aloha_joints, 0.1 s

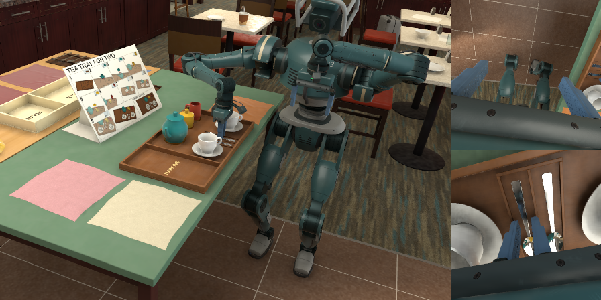R joints 61 67 -67 128 -101 94 142, 346 -261 26, 0 0 -100, 99 11 0, 18. L joints 121 28 -94 99 -62 96 -109, 408 84 259, 0 0 -100, 0 -100 0, 110. Torso joints 327. Base. Camera 1727 359 810, -80 -35 -49, -44 90 8
[2.104, 0.495, -1.640, 1.719, -1.079, 1.683, -1.905, 1.00, 1.057, 1.168, -1.171, 2.239, -1.769, 1.633, 2.487, 0.16, 0.327, 0.000, 0.000, 0.000]

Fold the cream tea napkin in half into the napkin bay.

[2.104, 0.495, -1.640, 1.720, -1.079, 1.683, -1.905, 1.00, 1.064, 1.169, -1.164, 2.242, -1.759, 1.642, 2.489, 0.16, 0.327, 0.000, 0.000, 0.000]
